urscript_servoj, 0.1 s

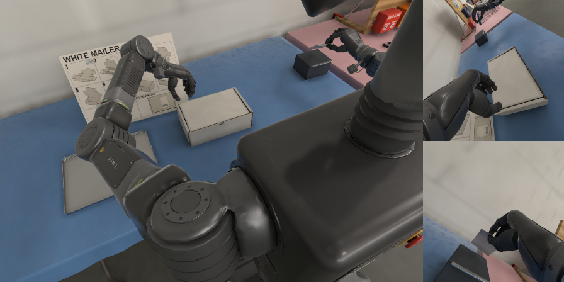R joints 14 43 16 69 127 -29 -89, 576 -567 929, 85 5 -53, 53 3 85, 0, tips 17 43 123, 21 54 124, 2 50 120, -13 65 121, -27 67 109. L joints 72 22 -58 62 91 -79 -51, 571 79 919, -4 0 -100, -11 99 0, 30, tips 15 -24 124, 21 -69 125, 4 -69 125, -13 -70 122, -27 -72 109. Torso joints 286. Base. Camera -75 228 1454, 59 -22 -77, -41 -91 -6
servoj([0.2429, 0.7426, 0.2872, 1.1992, 2.2117, -0.5098, -1.5452]) # right
rq_move(255) # right
set_thumb([0.017, 0.043, 0.123]) # right
set_index([0.021, 0.054, 0.124]) # right
set_middle([0.002, 0.050, 0.120]) # right
set_ring([-0.013, 0.065, 0.121]) # right
set_little([-0.027, 0.067, 0.109]) # right
servoj([1.2548, 0.3837, -1.0071, 1.0888, 1.5903, -1.3777, -0.8870]) # left
rq_move(176) # left
set_thumb([0.015, -0.024, 0.124]) # left
set_index([0.021, -0.069, 0.125]) # left
set_middle([0.004, -0.069, 0.125]) # left
set_ring([-0.013, -0.070, 0.122]) # left
set_little([-0.027, -0.072, 0.109]) # left
set_torso([0.286])
set_base([0.000, 0.000, 0.0000])

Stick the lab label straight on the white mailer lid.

servoj([0.1263, 0.8203, 0.3052, 1.3501, 2.2178, -0.4270, -1.4245]) # right
set_thumb([0.018, 0.064, 0.114]) # right
set_index([0.020, 0.040, 0.118]) # right
set_middle([0.005, 0.041, 0.114]) # right
set_ring([-0.012, 0.065, 0.121]) # right
servoj([1.2554, 0.3848, -1.0068, 1.0918, 1.5902, -1.3781, -0.8849]) # left
rq_move(177) # left
set_thumb([0.015, -0.025, 0.124]) # left
